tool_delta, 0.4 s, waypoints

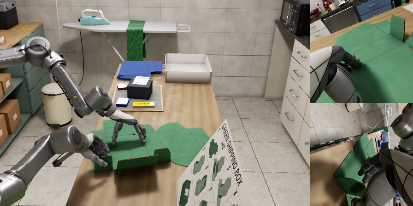R -185 736 1025, 60 78 16, -25 -1 97, 47, tips 13 19 134, 25 88 136, 6 77 136, -11 78 132. L -103 775 1206, 8 98 -19, -97 3 -25, 104, tips 9 11 132, 25 -112 135, 7 -113 135, -11 -113 131. Base. Camera 792, 0 44 90, 100 -1 0

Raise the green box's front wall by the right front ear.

R500500501500500500488t501506500i500493500m500492500r500490500 L498502512500501500489t501494502m500506502r500500500 B500500500
